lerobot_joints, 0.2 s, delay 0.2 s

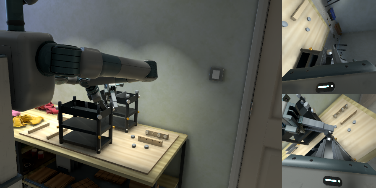R joints 81 24 -107 128 37 -95 157, 565 -88 1027, 60 -9 -79, -62 -67 -40, 26. L joints 66 -3 -62 34 110 -97 -11, 613 -128 1026, -59 -61 -53, -37 -38 85, 23. Torso joints 866. Base. Camera -626 -879 1511, 87 41 -26, 44 -90 5
{"right_j1.pos": 81.3, "right_j2.pos": 24.5, "right_j3.pos": -107.2, "right_j4.pos": 127.6, "right_j5.pos": 36.8, "right_j6.pos": -95.3, "right_j7.pos": 157.2, "right_grip.pos": 21, "left_j1.pos": 65.5, "left_j2.pos": -3.0, "left_j3.pos": -62.2, "left_j4.pos": 33.7, "left_j5.pos": 109.7, "left_j6.pos": -96.5, "left_j7.pos": -11.0, "left_grip.pos": 18, "t1.pos": 866.2, "forward.pos": 0.0, "left.pos": 0.0, "turn_left.pos": 0.0}

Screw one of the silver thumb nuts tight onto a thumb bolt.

{"right_j1.pos": 82.3, "right_j2.pos": 22.8, "right_j3.pos": -106.6, "right_j4.pos": 125.8, "right_j5.pos": 41.4, "right_j6.pos": -96.0, "right_j7.pos": 154.1, "right_grip.pos": 26, "left_j1.pos": 65.5, "left_j2.pos": -3.1, "left_j3.pos": -62.3, "left_j4.pos": 33.7, "left_j5.pos": 109.7, "left_j6.pos": -96.9, "left_j7.pos": -11.5, "left_grip.pos": 0, "t1.pos": 866.2, "forward.pos": 0.0, "left.pos": -0.1, "turn_left.pos": 0.0}
